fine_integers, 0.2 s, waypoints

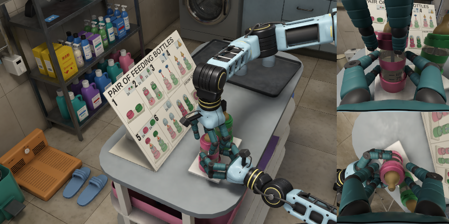R 534 -83 124, 0 0 -100, 43 -90 0, 55, tips 19 -36 131, 19 35 131, -19 35 130, -19 -36 131. L 529 -79 71, 66 -75 0, -75 -66 0, 48, tips 19 31 131, 19 -33 131, -19 -33 131, -19 32 131. Base. Camera 666 613 832, -2 -77 -64, -99 9 -7
53404,-8316,12366,-30621,-6997,50,5464,1864,-3606,13083,1857,3478,13055,-1857,3542,13041,-1857,-3611,13069,52939,-7917,7074,17220,-7721,17209,4845,1867,3124,13051,1857,-3341,13102,-1857,-3299,13104,-1857,3179,13075,0,0,0

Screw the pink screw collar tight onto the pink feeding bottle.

53437,-8278,12362,-22436,-21947,7,5542,1862,-3682,13081,1857,3626,13054,-1857,3578,13039,-1857,-3555,13068,52933,-7920,7075,17147,-7714,17170,3386,1867,983,12472,1857,51,11999,-1857,26,12012,-1857,-11,11997,-21,44,-4
